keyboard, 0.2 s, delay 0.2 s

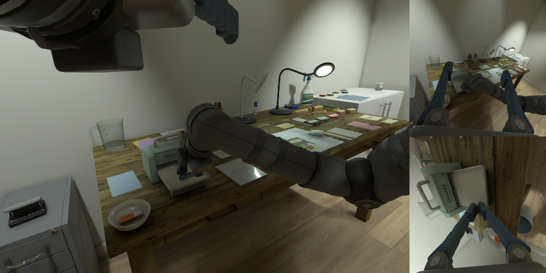R -80 321 546, -33 76 56, 40 65 -65, 2. L -41 -32 254, 10 7 99, 99 0 -10, 124. Camera 1172, -2 35 94, 100 5 0

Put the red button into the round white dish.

R> a42 f2 s20 k3 q1 l2 x2
